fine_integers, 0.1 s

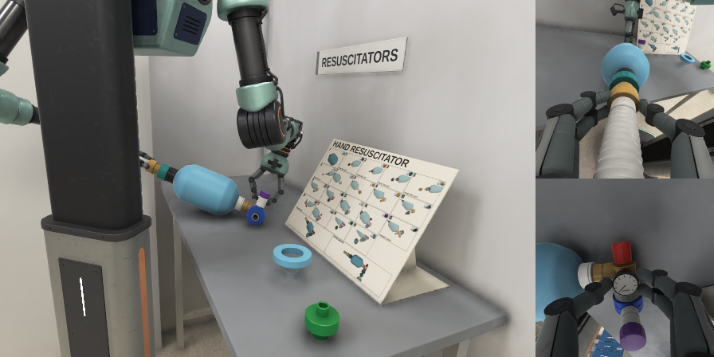R 319 -243 65, -22 27 -94, 11 -95 -30, 32, tips 0 -25 144, 12 24 146, -12 24 146. L 243 118 152, 14 -87 -48, -94 -27 20, 32, tips 0 24 144, 12 -25 146, -12 -24 145. Base. Camera -660 -511 396, 94 24 -25, 26 -96 4
31923,-24278,6513,-28248,-2085,2900,3153,0,-2459,14412,1152,2366,14617,-1152,2442,14610,24322,11774,15154,18322,-12193,8930,3150,0,2428,14442,1152,-2477,14571,-1151,-2388,14544,0,0,0

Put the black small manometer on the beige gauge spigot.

32030,-24472,7061,-28244,-2209,2928,4824,0,-3383,14510,1151,3158,14614,-1152,3153,14610,24311,11832,15195,18308,-12209,8940,1694,0,-1450,12345,1152,847,13104,-1151,684,13183,-1,-11,1
